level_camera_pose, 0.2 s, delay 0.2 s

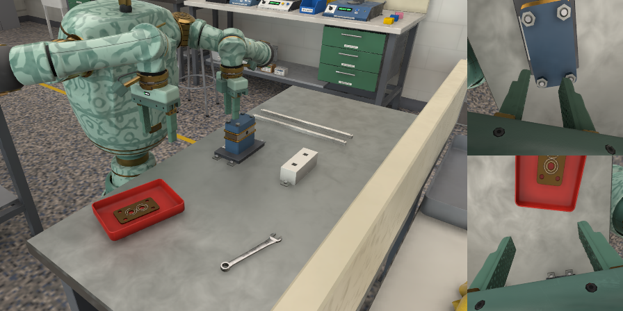R -180 418 808, 0 100 0, -83 0 56, 74. L -6 485 1068, 0 100 0, 51 0 -86, 34. Base. Camera 629, 0 51 86, 100 0 0
R455604452500600500417500556074 L499621517500600500551500414034 B500500500

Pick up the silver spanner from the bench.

L514620523500600500598500480034
